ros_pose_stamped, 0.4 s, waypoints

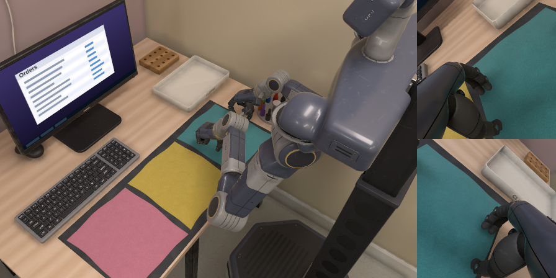R 446 -175 762, -1 6 -100, 99 13 0, 50, tips 15 14 125, 24 79 126, 6 79 126, -10 40 66, -21 39 59. L 443 19 763, -1 -6 -100, -100 7 0, 50, tips 15 -14 124, 24 -79 125, 6 -80 125, -10 -40 66, -21 -39 60. Base. Camera -96 795 1843, 39 -54 -74, -79 -62 4
right_pose: {position: {x: 0.4461, y: -0.1748, z: 0.7619}, orientation: {x: -0.660, y: -0.751, z: -0.019, w: 0.023}}
right_gripper: {position: 0.0502}
right_thumb: {thumb_x: 0.0151, thumb_y: 0.0142, thumb_z: 0.1245}
right_index: {index_x: 0.0235, index_y: 0.0794, index_z: 0.1255}
right_middle: {middle_x: 0.0061, middle_y: 0.0792, middle_z: 0.1258}
right_ring: {ring_x: -0.0099, ring_y: 0.0401, ring_z: 0.0662}
right_little: {little_x: -0.0209, little_y: 0.0389, little_z: 0.0592}
left_pose: {position: {x: 0.4434, y: 0.0193, z: 0.7628}, orientation: {x: 0.681, y: -0.732, z: 0.020, w: 0.024}}
left_gripper: {position: 0.0499}
left_thumb: {thumb_x: 0.0151, thumb_y: -0.0143, thumb_z: 0.1245}
left_index: {index_x: 0.0240, index_y: -0.0788, index_z: 0.1252}
left_middle: {middle_x: 0.0064, middle_y: -0.0795, middle_z: 0.1253}
left_ring: {ring_x: -0.0097, ring_y: -0.0403, ring_z: 0.0662}
left_little: {little_x: -0.0210, little_y: -0.0389, little_z: 0.0597}
base: {forward: 0.0000, left: 0.0000, turn_left: 0.000}

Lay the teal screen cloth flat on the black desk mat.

right_pose: {position: {x: 0.4457, y: -0.1742, z: 0.7376}, orientation: {x: -0.660, y: -0.751, z: -0.019, w: 0.023}}
right_gripper: {position: 0.0503}
right_thumb: {thumb_x: 0.0152, thumb_y: 0.0138, thumb_z: 0.1243}
right_index: {index_x: 0.0236, index_y: 0.0796, index_z: 0.1255}
right_middle: {middle_x: 0.0060, middle_y: 0.0792, middle_z: 0.1258}
right_ring: {ring_x: -0.0099, ring_y: 0.0403, ring_z: 0.0654}
right_little: {little_x: -0.0211, little_y: 0.0389, little_z: 0.0593}
left_pose: {position: {x: 0.4430, y: 0.0197, z: 0.7380}, orientation: {x: 0.681, y: -0.732, z: 0.020, w: 0.024}}
left_gripper: {position: 0.0502}
left_thumb: {thumb_x: 0.0146, thumb_y: -0.0147, thumb_z: 0.1245}
left_index: {index_x: 0.0239, index_y: -0.0790, index_z: 0.1252}
left_middle: {middle_x: 0.0064, middle_y: -0.0790, middle_z: 0.1253}
left_ring: {ring_x: -0.0099, ring_y: -0.0404, ring_z: 0.0657}
left_little: {little_x: -0.0208, little_y: -0.0388, little_z: 0.0598}
